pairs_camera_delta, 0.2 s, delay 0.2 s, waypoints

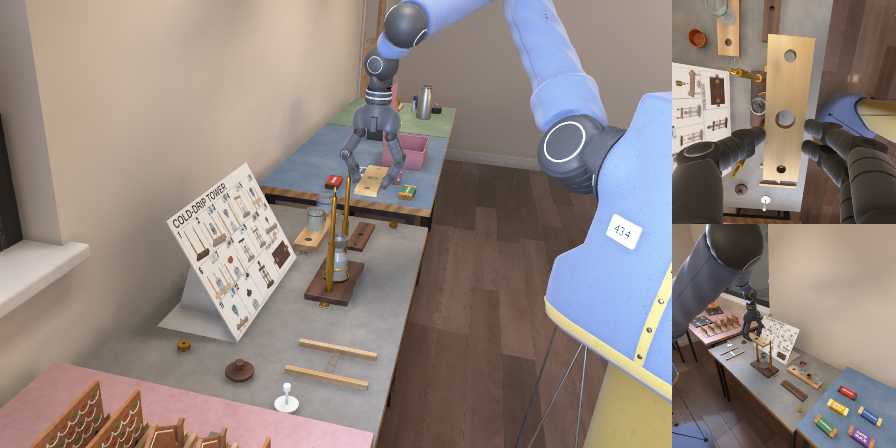R 84 -112 1350, -6 91 41, 97 14 -17, 47, tips 0 -35 176, 15 35 178, -15 34 178. Base. Camera 744, 6 -91 -40

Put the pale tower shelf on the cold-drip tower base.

position x=-23 y=-13 z=-23 rotation rx=-0.5 ry=+0.4 rz=-0.1 grip=-14 thumb thumb_x=+0 thumb_y=+9 thumb_z=-2 index index_x=+0 index_y=-7 index_z=-1 middle middle_x=+0 middle_y=-6 middle_z=-1 | base forward=+0 left=+0 turn_left=+0.0
